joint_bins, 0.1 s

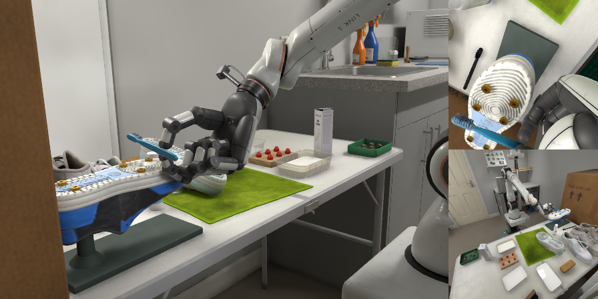R joints -11 -10 135 49 63 54, 458 311 886, 19 98 -1, -1 -1 -100, 0, tips 24 51 155, 28 76 157, 9 64 89, -14 60 80, -31 59 73. Torso joints 282. Base. Camera -112 767 1072, 66 -71 -24, -74 -67 -3

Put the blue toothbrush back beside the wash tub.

126 127 123 117 128 140 0 128 128 128 128 128 128 128 128 128 128 128 128 128 128 128 128 128 128 128
